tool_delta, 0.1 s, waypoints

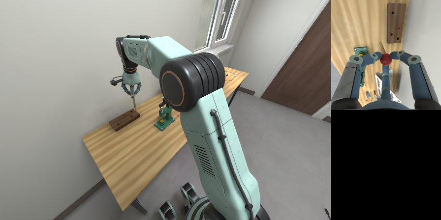R -189 357 531, -16 98 15, -25 -19 95, 24, tips 0 -19 146, 17 10 146, -18 10 146. Base. Head -35 42. Camera 640, 0 67 74, 100 0 0

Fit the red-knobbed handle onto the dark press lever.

R459503463500499500486t500518491i476486485m525486485 B500500500 E505500
